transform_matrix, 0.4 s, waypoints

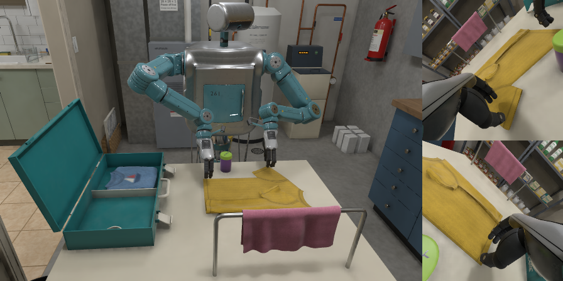R 459 -97 851, 0 0 -100, 100 0 0, 34, tips 15 22 124, 21 71 125, 4 71 125. L 391 167 850, 0 1 -100, -100 0 0, 35, tips 15 -22 124, 21 -71 126, 4 -71 125. Base. Camera 1424 -170 1477, -89 8 -45, 8 100 1
right matrix: 0.002 1.000 0.005 0.459 1.000 -0.002 0.003 -0.097 0.003 0.005 -1.000 0.851; gripper: 0.034; thumb: 0.015 0.022 0.124; index: 0.021 0.071 0.125; middle: 0.004 0.071 0.125
left matrix: 0.000 -1.000 0.004 0.391 -1.000 0.000 0.007 0.167 -0.007 -0.004 -1.000 0.850; gripper: 0.035; thumb: 0.015 -0.022 0.124; index: 0.021 -0.071 0.126; middle: 0.004 -0.071 0.125
base: 0.000 0.000 0.000

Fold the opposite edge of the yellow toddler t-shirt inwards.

right matrix: 0.002 1.000 0.005 0.462 1.000 -0.002 0.003 -0.096 0.003 0.005 -1.000 0.818
left matrix: 0.000 -1.000 0.005 0.389 -1.000 0.000 0.007 0.173 -0.007 -0.005 -1.000 0.817; thumb: 0.015 -0.021 0.124; middle: 0.004 -0.072 0.125
